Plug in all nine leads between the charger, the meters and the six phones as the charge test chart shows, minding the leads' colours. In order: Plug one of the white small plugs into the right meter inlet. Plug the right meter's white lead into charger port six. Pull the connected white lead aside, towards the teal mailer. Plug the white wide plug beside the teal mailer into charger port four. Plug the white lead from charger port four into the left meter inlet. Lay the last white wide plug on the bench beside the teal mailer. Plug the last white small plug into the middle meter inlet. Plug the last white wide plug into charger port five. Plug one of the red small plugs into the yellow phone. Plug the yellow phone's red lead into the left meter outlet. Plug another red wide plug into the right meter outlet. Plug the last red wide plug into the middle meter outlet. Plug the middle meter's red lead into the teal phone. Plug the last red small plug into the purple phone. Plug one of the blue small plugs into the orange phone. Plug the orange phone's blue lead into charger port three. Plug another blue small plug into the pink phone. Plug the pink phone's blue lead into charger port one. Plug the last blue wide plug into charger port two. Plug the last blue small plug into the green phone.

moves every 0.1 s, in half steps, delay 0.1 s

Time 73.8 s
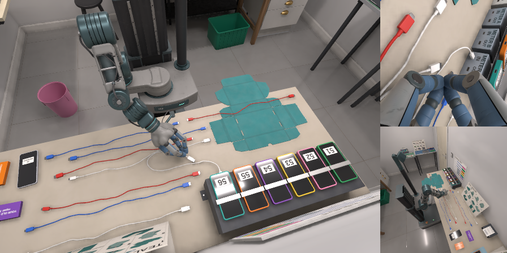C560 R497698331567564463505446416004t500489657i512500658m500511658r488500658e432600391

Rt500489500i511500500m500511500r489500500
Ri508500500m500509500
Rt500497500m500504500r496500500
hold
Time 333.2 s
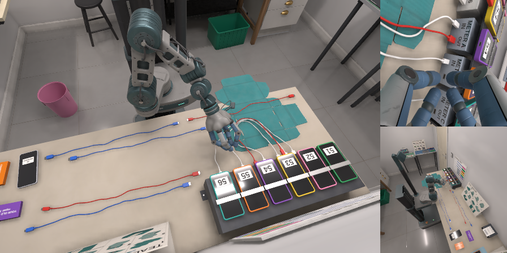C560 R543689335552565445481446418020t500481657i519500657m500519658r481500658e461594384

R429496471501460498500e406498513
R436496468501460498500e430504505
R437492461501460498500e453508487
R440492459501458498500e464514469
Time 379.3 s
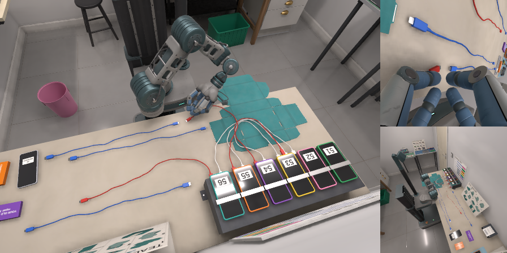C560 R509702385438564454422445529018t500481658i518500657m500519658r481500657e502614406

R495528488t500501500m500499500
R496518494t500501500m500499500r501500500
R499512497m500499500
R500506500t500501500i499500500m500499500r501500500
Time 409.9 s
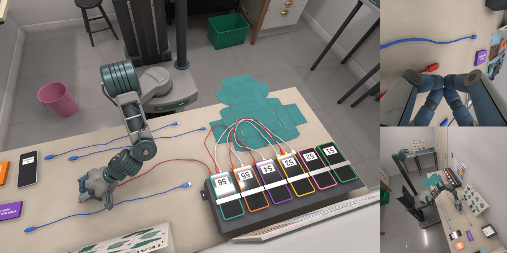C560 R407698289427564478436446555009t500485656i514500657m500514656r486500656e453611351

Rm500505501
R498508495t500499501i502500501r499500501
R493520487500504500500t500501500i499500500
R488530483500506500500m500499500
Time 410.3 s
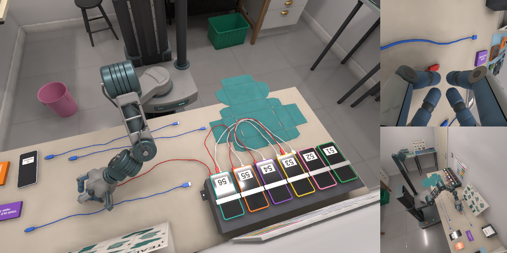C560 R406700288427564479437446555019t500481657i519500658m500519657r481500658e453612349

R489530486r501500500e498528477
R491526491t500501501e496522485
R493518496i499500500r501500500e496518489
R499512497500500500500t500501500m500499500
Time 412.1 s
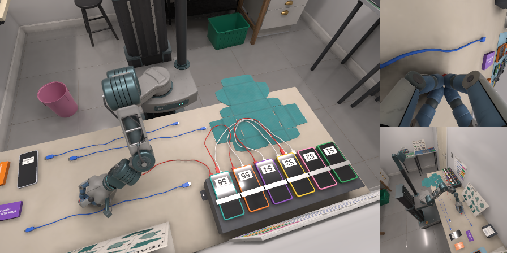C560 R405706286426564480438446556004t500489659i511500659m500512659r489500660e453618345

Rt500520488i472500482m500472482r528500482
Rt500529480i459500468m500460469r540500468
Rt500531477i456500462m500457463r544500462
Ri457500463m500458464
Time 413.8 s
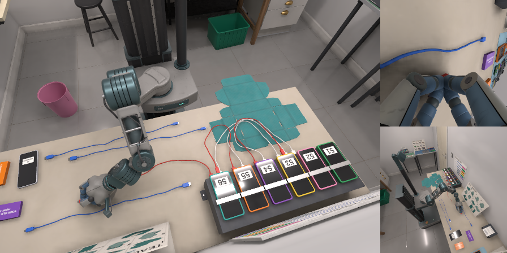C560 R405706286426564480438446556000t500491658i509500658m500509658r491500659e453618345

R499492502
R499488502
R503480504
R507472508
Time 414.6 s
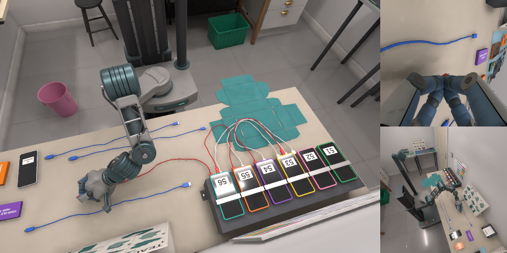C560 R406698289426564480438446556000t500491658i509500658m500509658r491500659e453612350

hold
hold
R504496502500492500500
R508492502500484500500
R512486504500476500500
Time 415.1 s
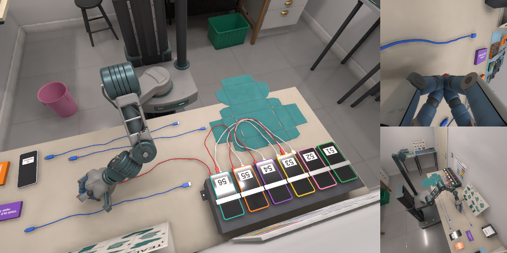C560 R407697289427564478436446554000t500491658i509500658m500509658r491500659e452611353

R514486503500472500500
R514486503500472500500
R514486503500470500500
R514484503500470500500
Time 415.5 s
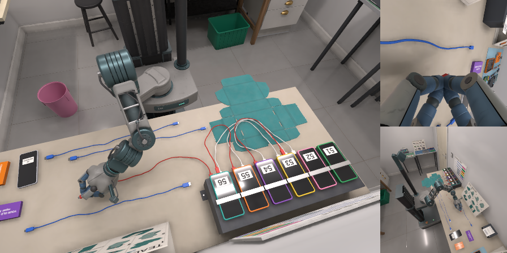C560 R410694289432564464427445540000t500491658i509500658m500509658r491500659e449606361

R514484503500470500500
R514486503500470500500
R516486504501470498500
R516484504499472497500
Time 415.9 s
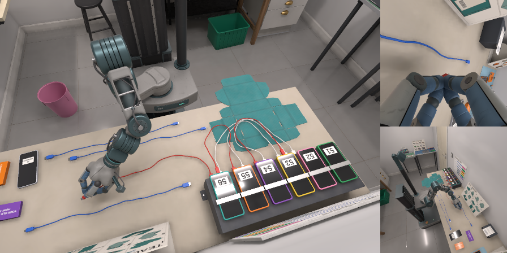C560 R413691289442564450420445523000t500491658i509500658m500509658r491500659e444601370

R519484503498472499500
R519486503500470500500
R521488504500470500500
R520486505500470500500
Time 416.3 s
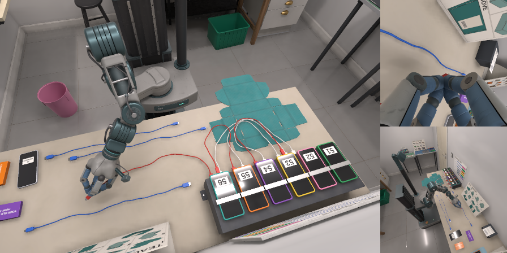C560 R418688290454564438416446506000t500491658i509500658m500509658r491500659e439598379

R522486505500470500500
R524486505501470498500
R527488505501470498500
R530488506500470500500
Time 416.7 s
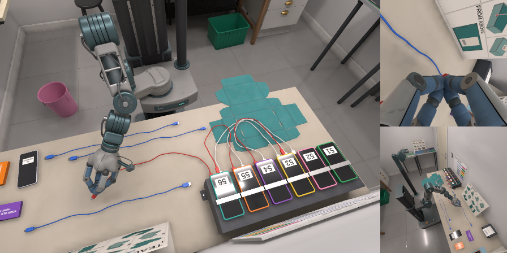C560 R423685291469564430417446488000t500491658i509500658m500509658r491500659e434596388

R532490507500470500500
R534490508500472500500
R535488506501470498500
R537490507501470498500
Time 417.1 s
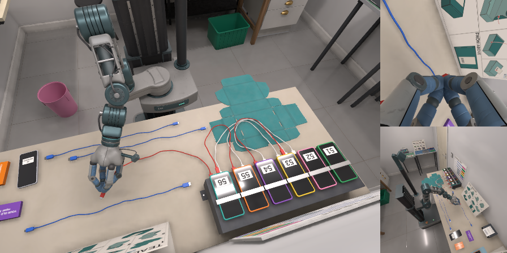C560 R430683292484564425422445470000t500491658i509500658m500509658r491500659e431595394

R538488508500470500500
R542490510500470500500
R544490511500470500500
R543490513501470498500
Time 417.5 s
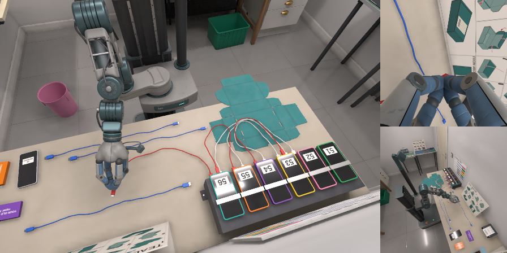C560 R439681294500564423430445454000t500491658i509500658m500509658r491500659e428594399

R547490513501470498500
R552490513501470498500
R554492514500470500500
R556490517500470500500
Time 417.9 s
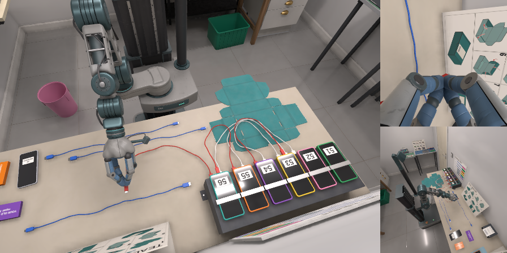C560 R450679297517564425441446440000t500491658i509500658m500509658r491500659e427594402

R563490521500470500500
R571490524501470498500
R576490527501470498500
R579490529500470500500
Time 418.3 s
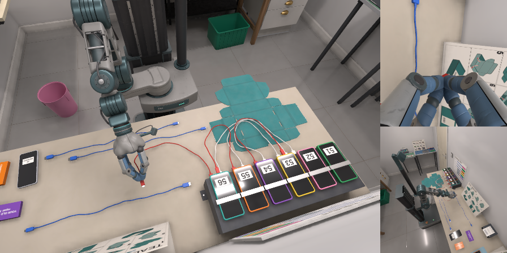C560 R464677301532564431455446429000t500491658i509500658m500509658r491500659e427594403

R582488533500472500500
R585488536500472500500
R584488538501472498500
R584488538501474498500
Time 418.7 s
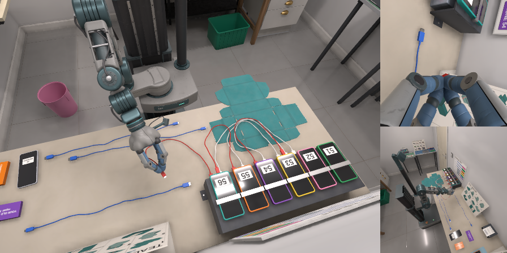C560 R482674309546564439471445421000t500491658i509500658m500509658r491500659e428593404

R582490537500476500500
R583492540500478500500
R583492540500482500500
R583492540500486500500
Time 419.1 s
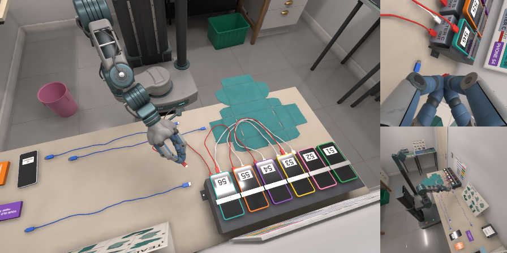C560 R500672317555564447484446418000t500491658i509500658m500509658r491500659e429593402

R583496540500488500500
R584498538501492498500
R584500538e527500478
R587502537500502500500
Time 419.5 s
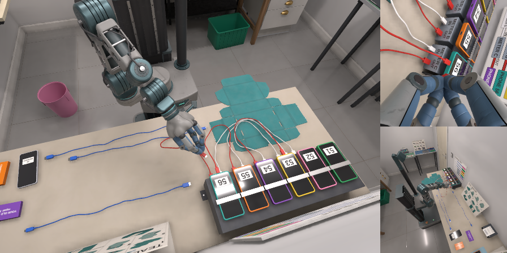C560 R517672325559564452490446416000t500491658i509500658m500509658r491500659e433593397

R586504539500506500500
R588506533500508500500
R588510533500510500500
R588512531498514499500
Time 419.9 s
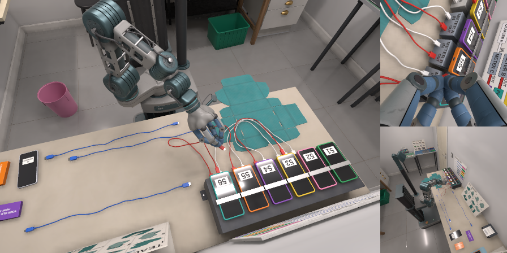C560 R535673332557565449487446417000t500491658i509500658m500509658r491500659e445594391

R589514527498518499500
R590518521500520500500
R591518515500524500500
R580520505498528499500
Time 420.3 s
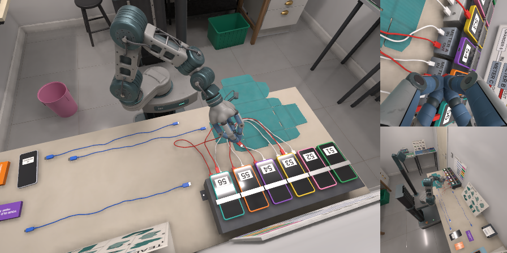C560 R554676337550565442476446419000t500491658i509500658m500509658r491500659e467598388

R567520496498530499500
R550518489498530499500
R539516486500528500500
R530514484500528500500
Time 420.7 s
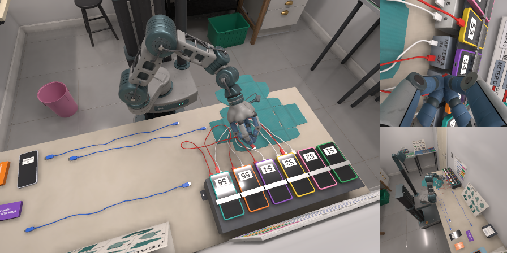C560 R567680336536564433459446426000t500491658i509500658m500509658r491500659e487605389

R524512483498528499500
R521512486497524501500
R516510490499520502500
R507504495500512500500
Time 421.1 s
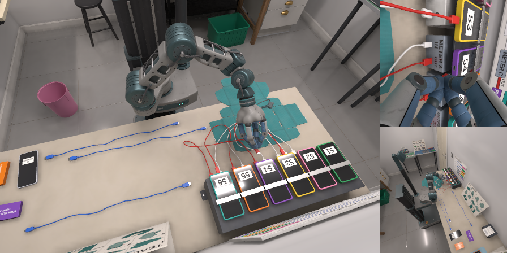C560 R571683333523564427447446435000t500491658i509500658m500509658r491500659e500611389

hold
hold
R500500500
hold
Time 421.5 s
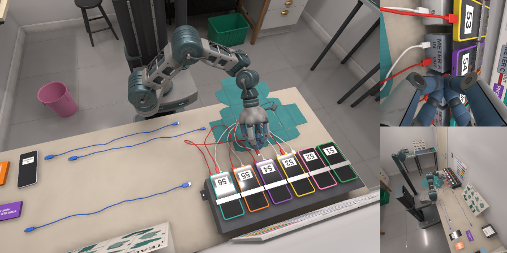C560 R572683332521564426444446437000t500491658i509500658m500509658r491500659e501611389

R504502497
R507504490
R511506488
R511506488
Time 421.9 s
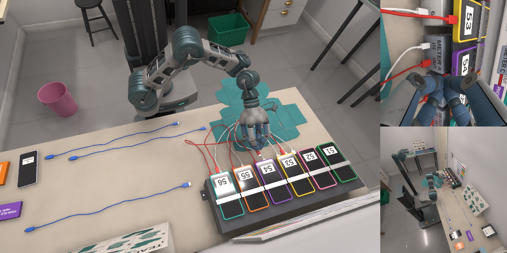C560 R573683331521564426444446437000t500491658i509500658m500509658r491500659e502612388

R510504489
R507502490
R502500492
R500500491
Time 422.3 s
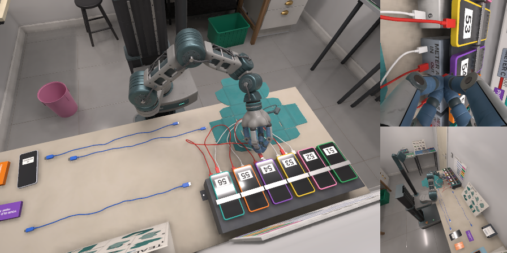C560 R575684329521564426444446437000t500491658i509500658m500509658r491500659e504613387

R502500492
R501500494
R503498495
R502498492
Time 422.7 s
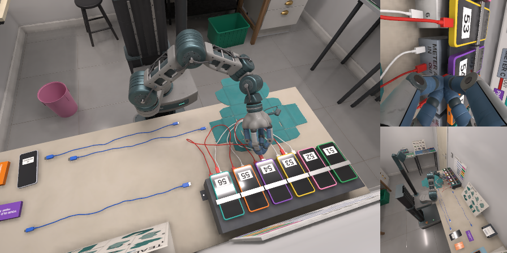C560 R575684328521564426444446437000t500491658i509500658m500509658r491500659e504613387

R503500490
R504500488
hold
R504500488
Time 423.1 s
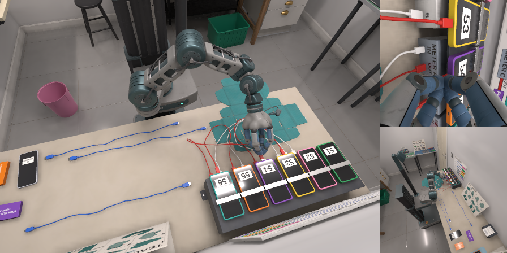C560 R575684327520565427445446437000t500491658i509500658m500509658r491500659e504613386

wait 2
R503500486
hold
R504500484
R505500482
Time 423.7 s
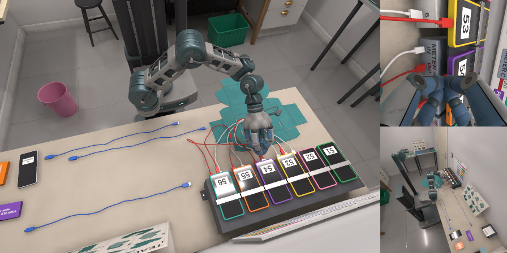C560 R575684327520565427445446437000t500491658i509500658m500509658r491500659e504613386

hold
hold
hold
hold
hold
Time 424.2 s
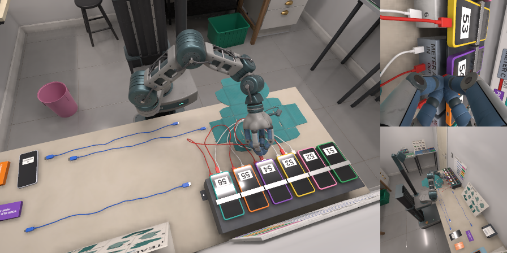C560 R575684327520565427445446437000t500491658i509500658m500509658r491500659e504613386

R505500485
hold
R505500482
hold
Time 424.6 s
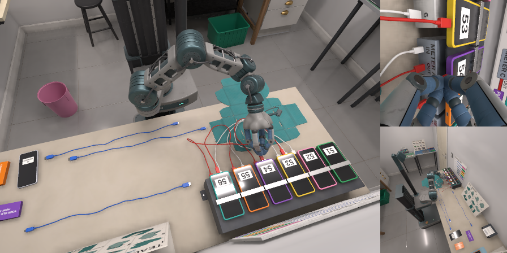C560 R575684327520565427445446437000t500491658i509500658m500509658r491500659e504613386

hold
hold
R504502488
hold
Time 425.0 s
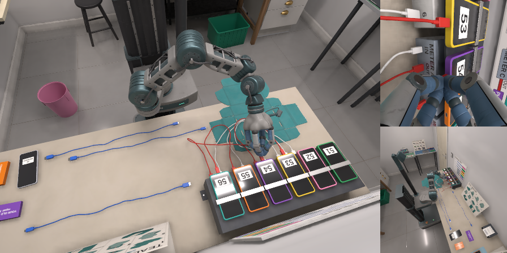C560 R575684326520565427445446437000t500491658i509500658m500509658r491500659e504613386

hold
R502502492
R502502496t500530478i458500464m500459465r543500463
R501502498t500522485i468500475m500469476r533500474
R500502500t500504495i491500492m500491492r510500491
R500500500t500491499i508500499m500508499r492500498
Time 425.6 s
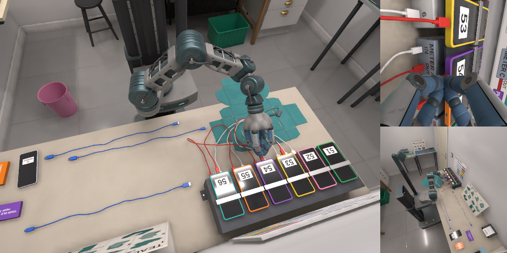C560 R575684326520565426444446437000t500491658i509500658m500509658r491500659e504613386

Rt500490500i510500500m500510500r490500500
R500494504r491500501
R497488510r495500501
R493478519i502500500
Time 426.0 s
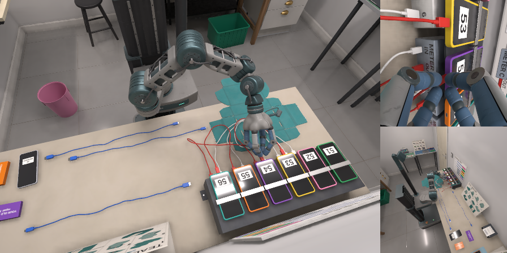C560 R575683326521564426444446437018t500481658i518500658m500518657r482500658e504612386

R488470528500496500500
R476468539500486500500
R462468548500476500500
R450472555500468500500
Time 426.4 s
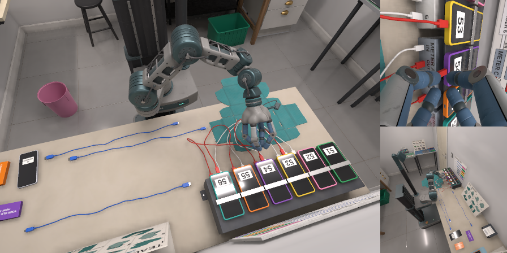C560 R572677333526564428449446434020t500481658i519500658m500520658r481500658e493607389

R448476554500464500500
R445484551502462501500
R443490543502462501500e396458488
R440498535502462501500e400462481
